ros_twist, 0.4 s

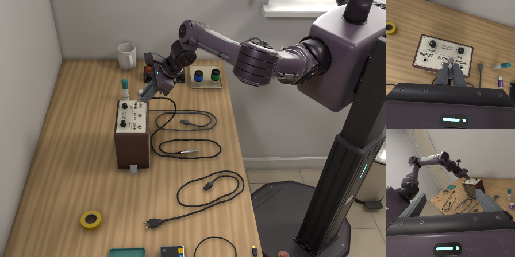R 451 28 435, -30 95 -8, 91 26 -32, 110. L 397 559 239, 35 46 -81, 86 -50 9, 11. Camera -479 1153 1085, 53 -50 -68, -65 -76 4

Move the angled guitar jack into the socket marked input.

right_twist: {linear: {x: -0.001, y: 0.000, z: 0.000}, angular: {x: 0.00, y: 0.00, z: 0.00}}
right_gripper: {position: 0.110}
left_twist: {linear: {x: -0.116, y: 0.085, z: -0.014}, angular: {x: 0.00, y: 0.00, z: 0.00}}
left_gripper: {position: 0.000}
